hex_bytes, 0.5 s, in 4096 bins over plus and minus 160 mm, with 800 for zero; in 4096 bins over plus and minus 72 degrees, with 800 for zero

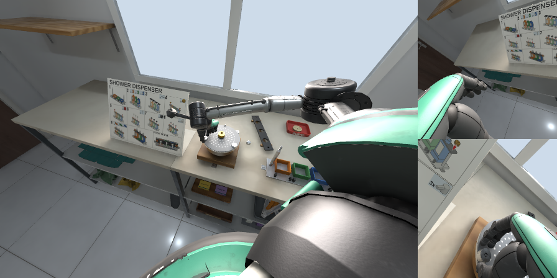R -13 445 435, 0 100 0, 28 0 96, 28, tips 12 25 124, 23 65 125, 7 71 125, -10 42 58, -22 40 53. L -360 162 127, 0 100 0, 53 0 -85, 96, tips 15 12 123, 21 -106 124, 4 -106 125, -13 -107 122, -28 -104 102. Base. Head -32 45. Camera 553, 1 73 69, 100 -2 0

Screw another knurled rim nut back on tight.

7E57EC7EF80080144EA9780780F80C80180D8048007F48008017FD8218037FA82B800800800800800800000800800800800800800800800800800800800800800800800800800800800
